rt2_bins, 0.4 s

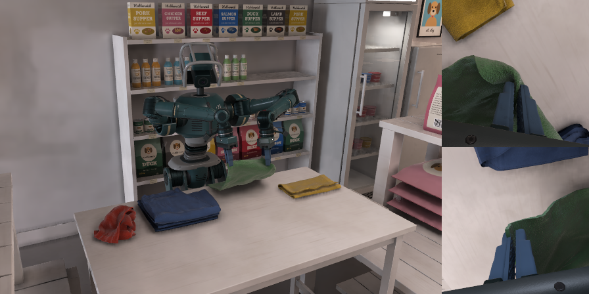R 525 -81 1105, 21 8 -98, -98 0 -21, 4. L 512 126 1069, 21 -3 -98, 69 -70 17, 6. Base. Camera 1919 -830 1723, -84 43 -33, 45 89 1

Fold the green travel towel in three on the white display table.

0 163 128 103 127 121 128 241 160 128 104 129 121 128 239 128 128 128
